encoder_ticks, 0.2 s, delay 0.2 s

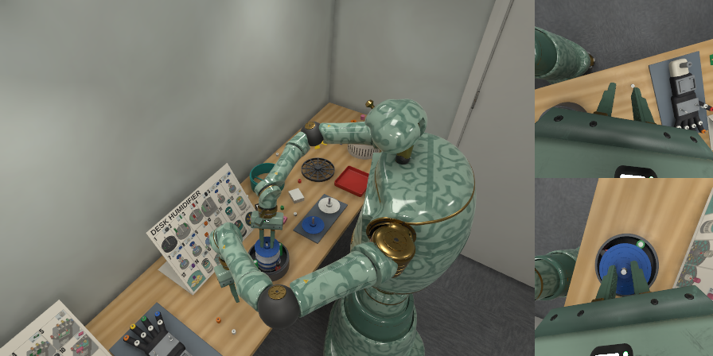R joints 84 10 -99 84 -108 66 -47, 443 78 131, -5 39 -92, 98 19 3, 25. L joints 105 51 -111 100 133 -117 39, 434 334 214, -22 25 -94, 74 67 1, 28. Torso joints 375. Base. Camera 132 837 1251, 26 -67 -69, -95 -30 -6
3002,2162,918,3005,814,2804,1508,25,3237,2627,787,3183,3557,712,2495,28,375,0,0,2048

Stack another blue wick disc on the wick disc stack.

2971,2155,906,2978,804,2779,1499,0,3237,2627,787,3183,3557,712,2495,28,375,0,0,2048
